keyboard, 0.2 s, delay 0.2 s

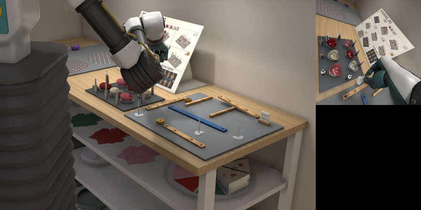R -13 501 1562, -1 100 0, 14 0 99, 0, tips 16 39 125, 17 54 126, 7 44 70, -10 41 62, -22 40 56. Base. Camera 1447, 1 38 92, 100 -1 0

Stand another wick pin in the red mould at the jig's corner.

> a21 f2 w15 q8
